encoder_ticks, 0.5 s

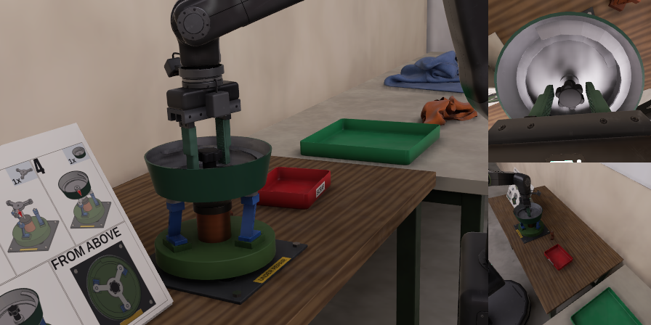R joints -19 32 78 0 71 -130, 560 99 178, 0 0 -100, -52 -85 1, 52. Torso joints 418. Base. Camera 174 1063 465, 31 -91 -27, -95 -31 -6
1837,2408,2935,2047,2851,568,52,418,0,0,2048

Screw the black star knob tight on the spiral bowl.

1837,2407,2937,2047,2850,506,29,418,0,0,2048
